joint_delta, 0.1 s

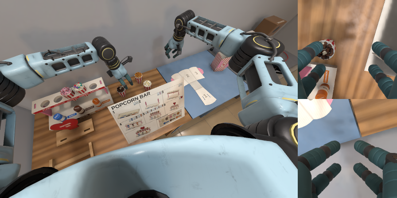R joints 86 39 -91 64 -98 73 122, 645 -286 243, 26 -1 -96, 11 99 2, 17, tips 19 -17 131, 19 17 131, -19 17 131, -19 -17 131. L joints 90 26 -98 91 90 -72 89, 499 42 226, 7 -16 -98, -91 -41 0, 64, tips 19 40 131, 19 -40 131, -19 -40 131, -19 40 131. Torso joints 800. Base. Head -13 62. Camera 113 -9 682, 46 -11 -88, -22 -98 0

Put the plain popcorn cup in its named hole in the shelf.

R496493501482504497488501t500500500i500500500m500500500r500500500 L498491500485502498494501t500500500i500500500m500500500r500501500 B525484457
